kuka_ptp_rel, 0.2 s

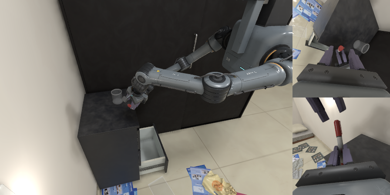R joints 39 25 -50 66 -20 11 -157, 688 -51 99, 61 75 -25, 79 -56 24, 16. L joints 81 11 -80 50 -62 -4 -24, 701 16 184, 31 -39 -87, 45 -74 49, 50. Torso joints 398. Base. Camera 687 723 733, -9 -80 -59, -99 12 0

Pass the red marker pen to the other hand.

R: PTP_REL {A1 0.08, A2 -0.14, A3 -0.03, A4 -0.15, A5 0.02, A6 0.02, A7 -0.02}
R: GRIP(0.0)
L: PTP_REL {A1 -0.86, A2 -2.60, A3 -1.18, A4 -4.67, A5 1.95, A6 1.03, A7 -2.00}
